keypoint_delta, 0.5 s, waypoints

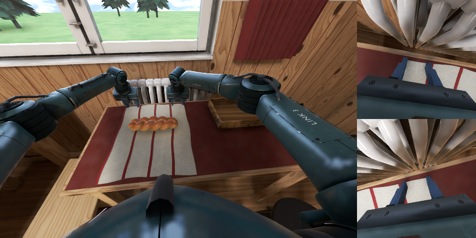R -5 411 563, -1 93 38, 100 -1 6, 50. L -261 412 542, -3 95 31, 100 1 7, 47. Base. Head -6 44. Camera 428, 0 69 72, 100 0 0

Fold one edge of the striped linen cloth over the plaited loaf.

R500504502500500499500499499 L499505501505500499496500499 B500500500
